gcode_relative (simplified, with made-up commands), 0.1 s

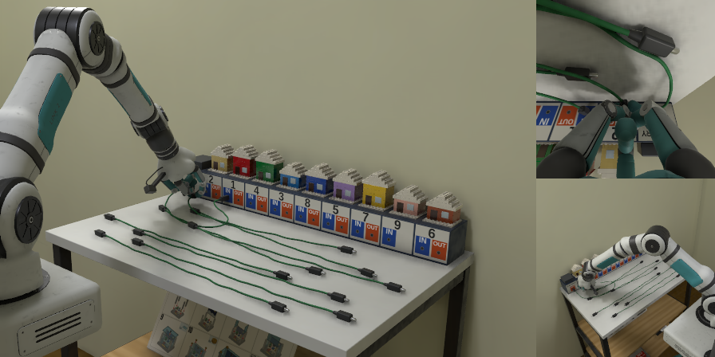R 747 287 30, 56 0 -83, 67 60 45, 16, tips 0 13 127, -13 10 110, 9 4 142, 14 -19 83, -12 -4 144. Base. Camera -357 -831 504, 76 60 -27, 62 -78 2

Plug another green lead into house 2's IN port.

G91 G1 X2.9 Y0.3 Z1.0 A0.2 B-0.4 C-3.6 S23.5
